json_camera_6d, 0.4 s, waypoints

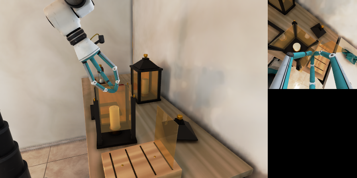R -76 0 597, 49 77 41, 35 26 -90, 0, tips 0 -7 199, 2 4 198, -5 2 199. Camera 1250, -1 -94 -35
{"arm": {"position": [-0.076, 0.000, 0.597], "rotation": [0.797, -0.586, 0.144, 0.351, 0.256, -0.901], "gripper": 0.000, "thumb": [0.000, -0.007, 0.199], "index": [0.002, 0.004, 0.198], "middle": [-0.005, 0.002, 0.199]}}

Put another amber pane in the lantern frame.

{"arm": {"position": [-0.076, 0.051, 0.617], "rotation": [0.824, -0.543, 0.163, 0.353, 0.267, -0.897], "gripper": 0.041, "thumb": [0.001, 0.018, 0.188], "index": [-0.027, -0.015, 0.181], "middle": [0.027, -0.016, 0.180]}}
